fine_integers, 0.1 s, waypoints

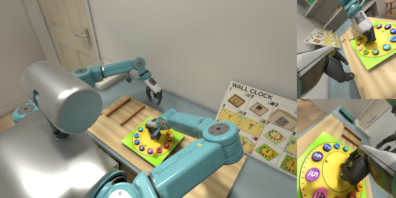R 478 -8 51, 0 0 -100, 31 95 0, 3, tips 18 34 106, 18 58 107, 6 45 63. L 626 101 125, 0 0 -100, -8 100 0, 19, tips 15 -23 124, 15 -71 125, 6 -43 74. Base. Camera -8 -421 801, 58 52 -62, 64 -77 -4
47794,-798,5147,4910,31018,-15,266,1767,3350,10624,1843,5759,10739,634,4473,6289,62593,10077,12536,-1331,31381,-73,1859,1452,-2331,12388,1500,-7071,12520,602,-4309,7366,0,0,0

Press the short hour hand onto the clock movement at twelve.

47898,-607,5068,5042,31066,56,25,1877,3970,10427,2010,4934,10324,636,4480,6285,62580,10121,12533,-1468,31389,-57,1799,1465,-2313,12390,1487,-6855,12510,575,-4355,7344,53,34,-5
